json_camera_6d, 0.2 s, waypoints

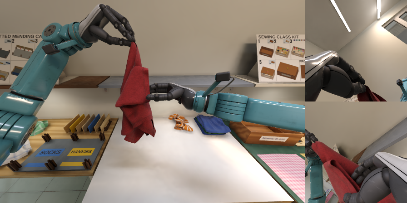R -11 -25 314, -97 11 -21, -24 -45 86, 34, tips 15 22 124, 21 71 125, 4 71 125. L -64 -169 274, 87 47 11, -46 75 47, 0, tips 15 -38 125, 22 -50 126, 4 -47 126. Base. Head 0 28. Camera 1367, 0 -89 -46
{"right": {"position": [-0.011, -0.025, 0.314], "rotation": [-0.004, -0.888, -0.461, -0.237, -0.447, 0.863], "gripper": 0.034, "thumb": [0.015, 0.022, 0.124], "index": [0.021, 0.071, 0.125], "middle": [0.004, 0.071, 0.125]}, "left": {"position": [-0.064, -0.169, 0.274], "rotation": [-0.142, 0.460, -0.877, -0.464, 0.752, 0.469], "gripper": 0.000, "thumb": [0.015, -0.038, 0.125], "index": [0.022, -0.050, 0.126], "middle": [0.004, -0.047, 0.126]}, "base": [0.000, 0.000, 0.000], "head": [-0.001, 0.480]}

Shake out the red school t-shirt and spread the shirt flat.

{"right": {"position": [-0.011, -0.025, 0.314], "rotation": [-0.004, -0.888, -0.460, -0.237, -0.447, 0.863], "gripper": 0.034, "thumb": [0.015, 0.022, 0.124], "index": [0.021, 0.072, 0.125], "middle": [0.004, 0.071, 0.125]}, "left": {"position": [-0.064, -0.169, 0.274], "rotation": [-0.142, 0.460, -0.877, -0.463, 0.752, 0.469], "gripper": 0.000, "thumb": [0.019, -0.072, 0.109], "index": [0.018, -0.028, 0.115], "middle": [0.006, -0.036, 0.119]}, "base": [0.000, 0.000, 0.000], "head": [-0.001, 0.481]}
